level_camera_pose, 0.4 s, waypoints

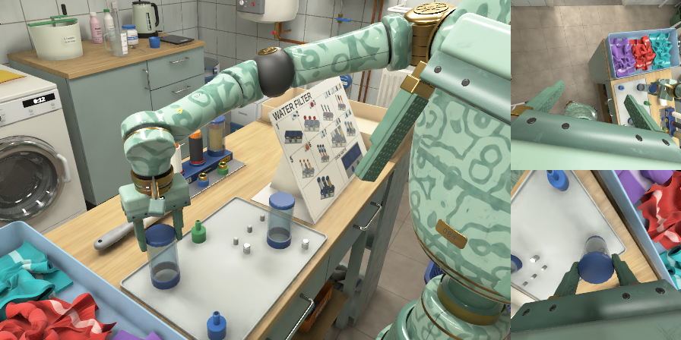R -164 477 547, -1 100 1, -87 0 -50, 57. L 128 156 210, -41 91 -10, -52 -13 85, 110. Base. Camera 598, 1 51 86, 100 -3 0
R459619387499600501413500450057 L532539302459591490448487585110 B500500500

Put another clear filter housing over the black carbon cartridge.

R462604420500600501434501425049
